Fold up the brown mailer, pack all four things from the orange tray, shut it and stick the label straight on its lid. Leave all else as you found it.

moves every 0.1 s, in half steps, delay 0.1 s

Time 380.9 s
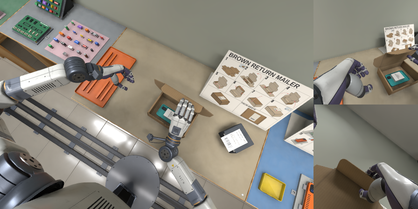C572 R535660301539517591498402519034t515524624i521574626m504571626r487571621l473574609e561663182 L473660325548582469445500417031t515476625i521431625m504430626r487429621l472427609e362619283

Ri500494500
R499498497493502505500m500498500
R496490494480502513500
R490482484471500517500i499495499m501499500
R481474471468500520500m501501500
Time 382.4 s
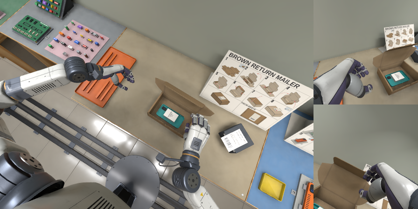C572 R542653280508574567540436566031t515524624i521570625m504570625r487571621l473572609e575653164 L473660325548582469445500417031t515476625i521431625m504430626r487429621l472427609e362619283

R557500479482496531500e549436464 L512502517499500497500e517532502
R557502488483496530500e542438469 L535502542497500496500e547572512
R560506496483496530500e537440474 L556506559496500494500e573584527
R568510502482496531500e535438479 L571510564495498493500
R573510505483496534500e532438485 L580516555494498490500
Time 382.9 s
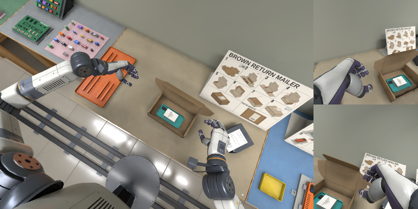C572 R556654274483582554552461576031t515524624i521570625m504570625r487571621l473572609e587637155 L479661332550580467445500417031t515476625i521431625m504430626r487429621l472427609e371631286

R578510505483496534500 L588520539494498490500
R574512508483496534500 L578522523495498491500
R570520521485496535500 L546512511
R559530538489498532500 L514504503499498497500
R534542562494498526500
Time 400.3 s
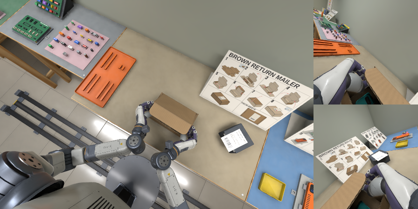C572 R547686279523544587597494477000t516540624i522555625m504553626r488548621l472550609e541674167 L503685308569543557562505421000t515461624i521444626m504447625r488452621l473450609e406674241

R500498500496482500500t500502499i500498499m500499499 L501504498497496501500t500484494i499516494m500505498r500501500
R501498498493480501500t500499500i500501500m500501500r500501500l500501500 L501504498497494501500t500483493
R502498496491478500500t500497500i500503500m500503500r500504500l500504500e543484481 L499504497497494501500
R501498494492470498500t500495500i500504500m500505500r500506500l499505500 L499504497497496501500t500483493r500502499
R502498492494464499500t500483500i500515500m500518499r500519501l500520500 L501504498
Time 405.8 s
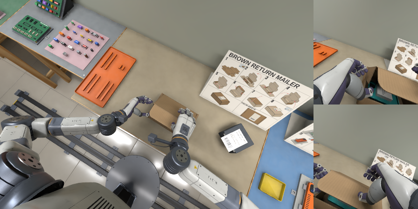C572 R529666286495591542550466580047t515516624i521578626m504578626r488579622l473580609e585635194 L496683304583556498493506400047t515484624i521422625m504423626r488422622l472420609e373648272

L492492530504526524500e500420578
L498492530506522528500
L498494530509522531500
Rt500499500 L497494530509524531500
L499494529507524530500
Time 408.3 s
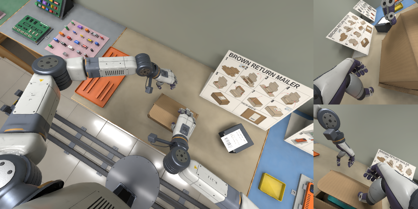C572 R529666286496591542550466580047t515516624i521578626m504578626r488579622l473580609e585635194 L520684332502600501400502497047t515484624i521422625m504423626r488422622l472420609e417620315

L554520482516536499500
L557524475516536499500
L562530461513534500500
L562534450512532499500
L558538446508528497500
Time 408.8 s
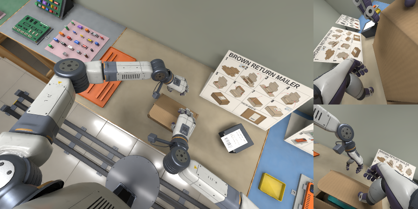C572 R529666286496591542550466580047t515516624i521578626m504578626r488579622l473580609e585635194 L535690327505599514404500529047t515484624i521422625m504423626r488422622l472420609e433623314

L545540449506522496500
L523538462504512497500
L503532475503506499500e505510494
Rt500501501 L495520488
hold
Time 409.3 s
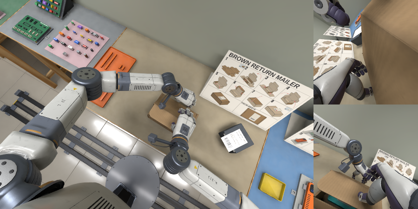C572 R529666286495591542550466580047t515516624i521578626m504578626r488579622l473580609e585635194 L544700315509598518411500545047t515484624i521422625m504423626r488422622l472420609e442629310

L498502499
hold
R500504500 Lt501501500
R498516499498502495500 Li500501500
R495530497495504491500e488508514 L498502499
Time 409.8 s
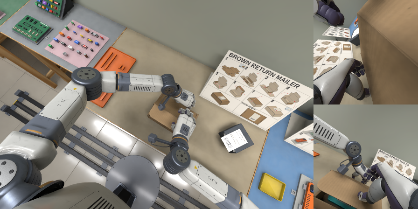C572 R529666286495591542550466580047t515516625i521578626m504578626r488579622l473580609e585635194 L544700315509598519411500545047t514484624i521422625m504423626r488422622l472420609e442629310

R495540497492506489500
R496540500493506488500t499499499
R498542504493506488500t499500499
R503542508491506487500 Lt502501500
R508538515490506488500 Li501500500
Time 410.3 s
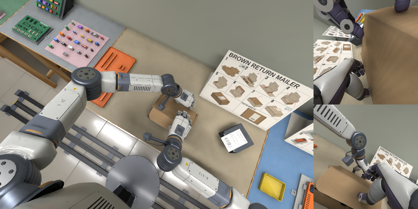C572 R528675286505593536550466580050t515513624i521578626m504578626r488579622l473580609e580638198 L544700315509598519411500545047t514484624i521422625m504423626r488422622l472420609e442629310

R510534521487504489500t499505500 Lt503501500
R514534525487504491500t499508500e486496529
R516534526487504494500t499510500 Li501501500
R510534516491502496500t499512500
R505534503499502497500t500513500
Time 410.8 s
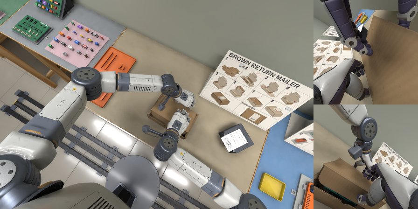C572 R530683289513596525551472582054t515509624i521578626m504578626r488579622l473580609e576639205 L544700315509598519411500545046t514484624i521422625m504423626r488422622l472420609e442629310

R499530493506502496500t500514499 Lt503502500
R496524489510500494500t501513499
R496518494507500495500t501506499i500497499m500496499r500493500l500494500
R499512497t501505499i500494499m500494499
Lt503501501
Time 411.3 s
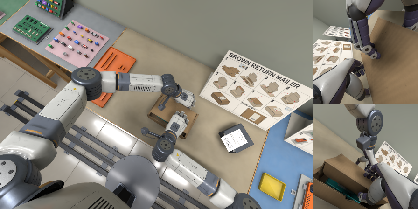C572 R530689288517595528550467580050t515515624i521579625m504581625r488577622l473579609e574642203 L544700315509598518411500545047t515484624i521423625m504423626r488422622l472420609e442629310

Rr500499499
R501504498496500503500i500497500r500499499
R498504495488500507500 Li500500501
R496502489478500514500e507488508
R494500486471502519500e508484511 Li499501500
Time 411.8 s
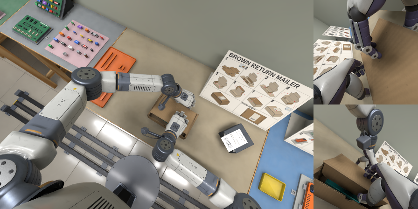C572 R529689288516595525550470581051t515513624i521578625m504580625r487575621l473575609e575642203 L544700315509598518411500545047t515485625i521422626m504423626r488422622l472420609e442629310

R492502485470502521500m500494500
R492508485471500519500t501509500
R491516487469500518500t501510500i500494500m500492499 Lt500500499i500499500
R492520489471500517500t500510500i500494500m500492499
R493520492474500516500t500510499i500494499m500492499l500498500
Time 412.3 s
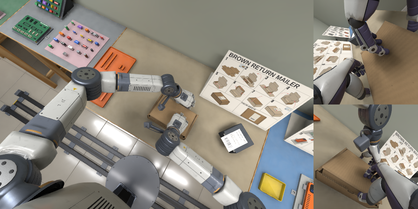C572 R527690284501600502553498585047t515516624i521576625m504580626r488574621l473575609e576639205 L544701315509598519411500545047t517485625i521423626m504423626r488422622l472420609e442629310

R496518494483500512500t499496500i500503500m500502500r500505500l500506500
R497516496490500506500 Lt499500500
Ri500506500
R501506498497500501500t500497500i500505500
Ri500505500
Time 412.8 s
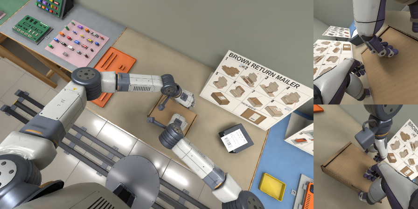C572 R526693282493599489553513584044t515517624i521576625m504577625r487578621l473580609e575640206 L544700315509598519411500545047t516485624i521422626m504423626r488422622l472420609e441629310

Ri500505501
R502500501500500500500m500500501
Ri500506501
R501502503i500505501
hold
hold
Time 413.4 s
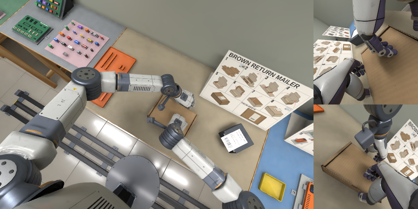C572 R526693282493599489552513584047t515516624i521578625m504578626r487579621l473580609e575640206 L544701315509598519411500545047t516485624i521422626m504423626r488422622l472420609e441629310

R500506500
R500508500497500501500
hold
hold
R500480500 L503476513488500507500t499495501i500506500m500505500r500505500l500507500
R504452497500500500500 L500452522474498512500
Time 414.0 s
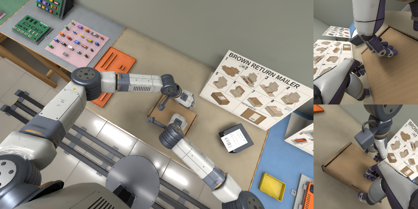C572 R526692282492599488552514584047t515516624i521579626m504578626r487579621l473580609e575640206 L544700315508598518411499545047t516484624i521423626m504423626r488422622l472420609e441629310

R516434490506496496500i500499500 L488436525472494511500t500495500i500506500m500506500r500505500l500506500
R529434477515492492500i500497499 L463436520478488509500t500498500i500502500m500501500r500504500
R540442464521490488500i500497499e550468449 L437440516488482505500t500493498i500505499m500502499
R548452457524490487500i500498500e553470433 L418446513496476503500t500497500i500501500m500502500
R553460457526488488500e549472419 L412452512500474500500t500495499i500503499m500503499
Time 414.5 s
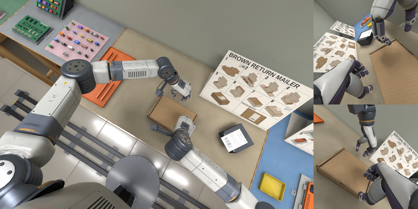C572 R533677277499600500548500588047t515516624i521578625m504578626r487579621l473580609e582634201 L534685320500600500406500535031t515476624i521431625m504429625r488429622l472427609e437623313

R553462457527486486500e544474410 L411452514500474500500t500502500i500499500m500499500
R553462455527486486500e538470405 L412452512497476501500t500501500m500499500
R548466457524488487500 L412452510497476501500m500500501
R531478473515494492500 L410450511500474500500
L416454512500476500500
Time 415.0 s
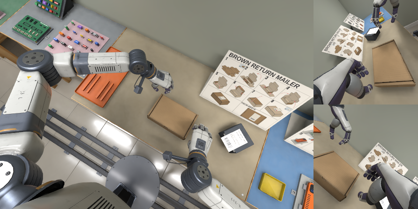C572 R547667267510597523537475590047t515516624i521578626m504578626r487579621l473580609e593626177 L511672323500600500401500513031t515476624i521431625m504430625r488429622l472427609e409614315

R501498503500500500500 L445472511
L479492505499496502500
hold
hold
L503500499500500500500
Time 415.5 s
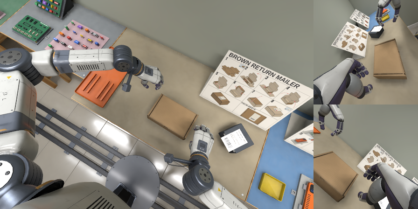C572 R547667267510597524536474590047t515516624i521578626m504578626r487579621l473580609e594626174 L501667325500600500400500504031t515476624i521431625m504430626r488429622l472427609e397609313

hold
R497500501
R498500499
hold
hold
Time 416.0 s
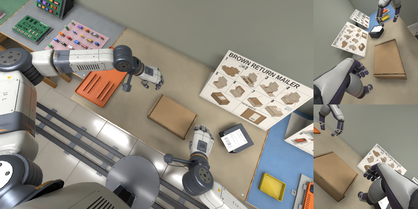C572 R547666266510597524536474590047t515516624i521578626m504578626r487579621l473580609e594626174 L501667325500600500400500504031t515476624i521431625m504430626r488429622l472427609e397609313

R500500500
hold
Rt500499501i500501500
Rt500493501i501508501m500505500r500494499l500498500
Rt500484501i502518501m501514501r501475487l502484497
Rt500477499i502520500m502522501r502464468l506463482
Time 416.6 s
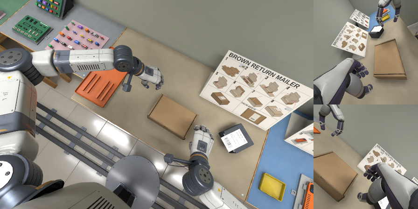C572 R547666266510597524536474589056t515512625i521583627m504581626r488574620l473578609e594626174 L501667325500600500400500504031t515476624i521431625m504430626r488429622l472427609e397609313

Rt501479497i502518497m502522499r502471454l506464464
Rr501489463l503480459
Rt500495499r501499480l501495474
hold
hold
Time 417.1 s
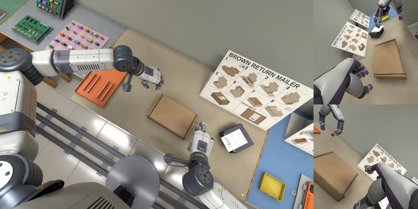C572 R547666266510597524536474589096t515488623i523601626m506606625r490540568l479539564e594626174 L501667325500600500400500504031t515476624i521431625m504430626r488429622l472427609e397609313

Rr500500498l501500498
Rt500503501i500502499m500498500l500501496
R509506495504506496500t500517501i500491499m500488500
R521516490510514489500t500516501i500492499m500488500
R529524483513520487500t500512500i500492499m500488500
R531526482516524486500t500511500i500490500m500488500
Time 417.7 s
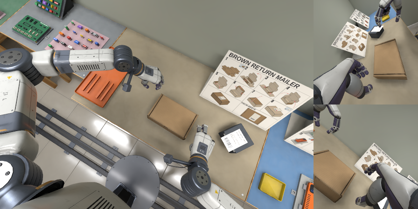C572 R550668265516595528541468586075t515503624i523592625m506594625r490540566l479539560e593627173 L501667325500600500400500504031t515476624i521431625m504430626r488429622l472427609e397609313

R530526484517524484500t500514500i500488500m500488500
R529526486517524484500t500513500i500489500m500488500
R532528485517522484500t500510500i500489500m500488500e485526490
R532528485517522484500t500509500i500488500m500488500e486524493 Le501492503
R532526485517524484500t500509500i500488500m500489500e484526497
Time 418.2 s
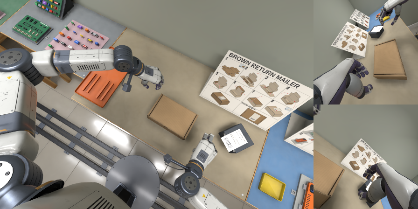C572 R559675261536586536551450569040t515520625i523575626m506575625r490540566l479539560e589635169 L501667325500600500400500504031t515476624i521431625m504430626r488429622l472427609e397609313

R532526485516524486500t501509498i500495499m500495499r500500499l500500499
R529528486514524485500t500503500i500497500m500496500r499500500l500499500
R529526486515522483500t501510497i500494498m500495498r500500499l500500499
R531526486517522484500t502520493i499488497m500489496r500500497l501500497
R531526486517524484500t500504499i500498499m500498499r501500500l501500500
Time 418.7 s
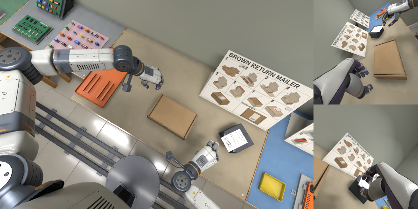C572 R568681257555574538556433549015t516533623i523563624m506564624r490540565l478539559e585643168 L501667325500600500400500504031t515476624i521431625m504430626r488429622l472427609e397608313

R531526486516524486500t499490503i501505502m501504502r500500502
R531526486516522486500r500500502l500500502e471534499
R536528491514520485500m500503502e467538490
R538532496512518488500e465536489
R541532502508512493500e475524497
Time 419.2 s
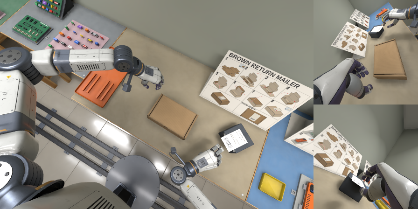C572 R578688254572560535553420528022t515528624i524565625m506566625r490540566l479539559e578651167 L501667325500600500400500504031t515476624i521431625m504430626r488429622l472427609e397608313

R538530510
R528520511501502498500
hold
R502502501
R500500500
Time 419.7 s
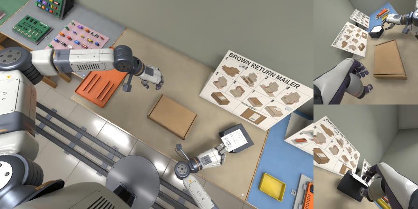C572 R584693256575557534552418523023t515528624i524565626m506566626r490540566l479539559e574654167 L501667325500600500400500504031t515476624i521431625m504430626r488429622l472427609e397608313

hold
R507500504
R518502509
R527502513
R528502516
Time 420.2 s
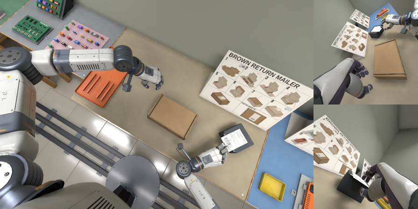C572 R587694257575557533552418523023t515528624i524565626m506566626r490540566l479539559e575654168 L501667325500600500400500504031t515476624i521431625m504430626r488429622l472427609e397608313

R529500514
R529502514
R522502511
hold
hold
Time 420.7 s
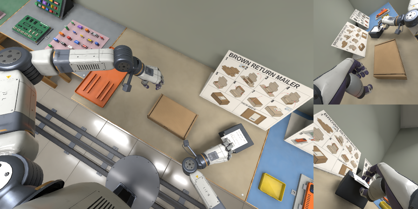C572 R594694260575557533552418523023t515528624i524565626m506566626r490540566l479539559e576653169 L501667325500600500400500504031t515476624i521431625m504430626r488429622l472427609e397608313

hold
Rt500505500i500495500m500495500
hold
Rt500505500i500494500m500494500
Rt500504500i500494500m500494500
Rt500504500i500494500m500494500
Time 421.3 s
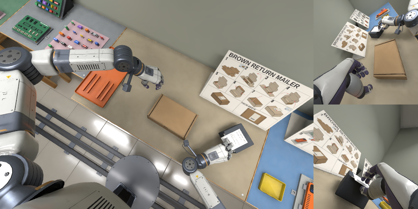C572 R594694260575557534552418523011t515533624i524559626m506560626r490540566l479539559e576653169 L501667325500600500400500504031t515476624i521431625m504430626r488429622l472427609e397608313

Rt500504500i500494499m500494499
Rt500504500i500494499m500494499
Rt500504500
Rt501509497i498497499m500496498
Rt503523490i497491496m499490494r500500498l500500498
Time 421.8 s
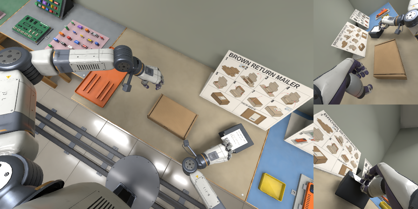C572 R593694260575557534552418523002t515536625i525553625m506553626r490540566l479539559e576653169 L501667325500600500400500504031t515476624i521431625m504430626r488429622l472427609e397608313

Rt505535481i495484492m498484489r500500497
Ri496482491m498481488l501500497
Ri495482491r500500497
Rr500500497l501501497
Rr500500497
